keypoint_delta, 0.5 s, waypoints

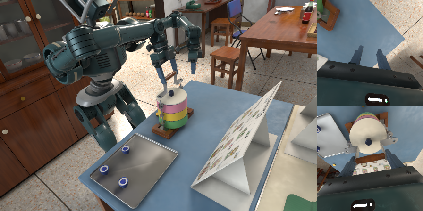R 5 401 790, 21 97 -15, 61 0 80, 83. L 143 504 1038, 0 100 -1, 21 1 98, 41. Base. Camera 667, -6 57 82, 99 11 0

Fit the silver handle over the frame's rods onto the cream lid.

R499511499511501515490500487 L500500500 B500500500
